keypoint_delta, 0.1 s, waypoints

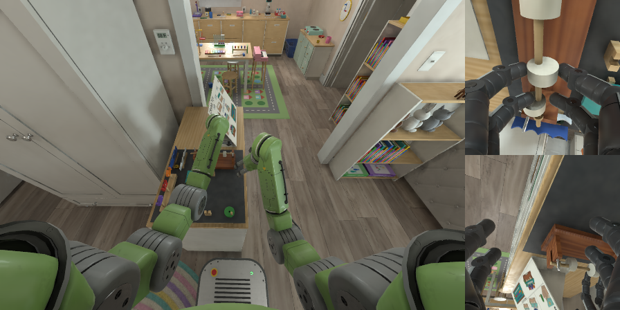R 74 607 403, -13 94 32, -93 0 -36, 100, tips 18 -58 147, 18 58 147, -18 58 147, -18 -58 147. L -124 651 527, -24 95 19, -1 20 -98, 28, tips 18 22 147, 18 -22 147, -18 -17 145, -18 16 145. Base. Camera 754, -1 78 62, 100 1 0

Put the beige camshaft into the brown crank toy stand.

R500500499504500503496501498t500499500i500499500m500499500r500501500 L500504500500497515500503485t500493499i500511497m500505499r500495499 B501500499
